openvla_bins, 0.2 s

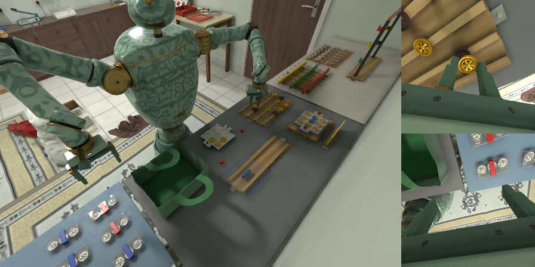R -337 122 632, 6 68 73, -73 53 -44, 110. L 314 -171 1082, 6 68 73, -100 2 6, 32. Base. Camera 741, -6 -68 -73

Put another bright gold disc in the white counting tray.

128 128 128 128 128 128 255 97 145 114 128 128 128 69 128 128 128
